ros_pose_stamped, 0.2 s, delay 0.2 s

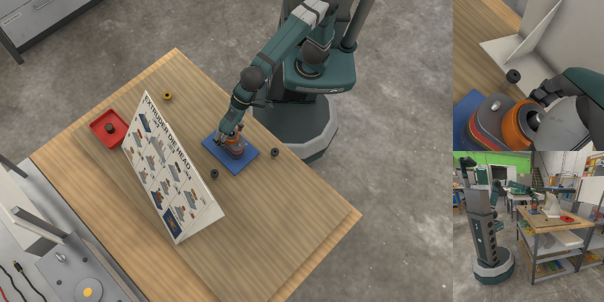R 498 -338 923, 5 5 -100, 71 -70 0, 71, tips 15 4 124, 21 89 126, 4 90 125. Base. Camera 1072 -354 2137, -39 0 -92, -3 100 1
pose: {position: {x: 0.4981, y: -0.3375, z: 0.9231}, orientation: {x: -0.922, y: -0.385, z: -0.032, w: 0.013}}
gripper: {position: 0.0708}
thumb: {thumb_x: 0.0147, thumb_y: 0.0037, thumb_z: 0.1242}
index: {index_x: 0.0209, index_y: 0.0892, index_z: 0.1256}
middle: {middle_x: 0.0041, middle_y: 0.0899, middle_z: 0.1253}
base: {forward: 0.0000, left: 0.0000, turn_left: 0.000}

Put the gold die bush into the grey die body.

pose: {position: {x: 0.4983, y: -0.3377, z: 0.9519}, orientation: {x: -0.922, y: -0.385, z: -0.032, w: 0.013}}
gripper: {position: 0.0702}
thumb: {thumb_x: 0.0148, thumb_y: 0.0038, thumb_z: 0.1242}
index: {index_x: 0.0209, index_y: 0.0890, index_z: 0.1256}
middle: {middle_x: 0.0042, middle_y: 0.0904, middle_z: 0.1251}
